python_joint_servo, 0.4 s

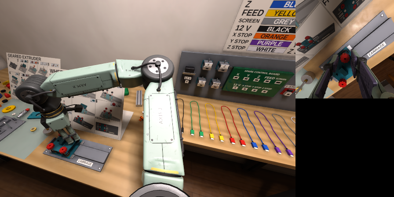R joints -6 113 -88 110 -68 84 158, 426 409 75, 0 0 -100, -67 -74 0, 32. Torso joints 605. Base. Camera 238 21 523, 73 18 -65, 24 -97 0
arm.servo_j([-0.106, 1.969, -1.534, 1.926, -1.185, 1.466, 2.758])
arm.gripper.move(0.032)
torso.move(0.605)
base.move(0.000, 0.000, 0.000)

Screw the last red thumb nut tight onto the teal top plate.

arm.servo_j([-0.113, 1.870, -1.468, 1.925, -1.253, 1.559, 1.884])
arm.gripper.move(0.029)
